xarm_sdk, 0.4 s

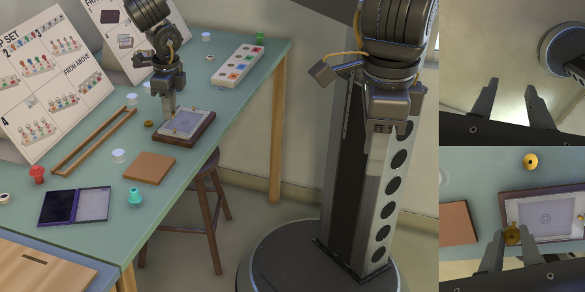R 372 -246 89, 1 0 -100, -74 -67 0, 23. L 382 419 351, 0 0 -100, -68 -74 0, 40. Base. Camera 866 804 781, -43 -70 -57, -84 54 -3
right.set_servo_cartesian([371.9, -246.1, 88.7, -179.8, -0.3, -47.8])
right.set_gripper_position(176)
left.set_servo_cartesian([381.8, 419.0, 350.5, 180.0, 0.1, -42.6])
left.set_gripper_position(308)
base.move(0.0, 0.0, 0.0)

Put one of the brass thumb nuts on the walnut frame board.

right.set_servo_cartesian([366.6, -241.6, 81.1, -179.7, 0.1, -37.7])
right.set_gripper_position(0)
left.set_servo_cartesian([381.8, 418.6, 350.6, 180.0, 0.0, -42.6])
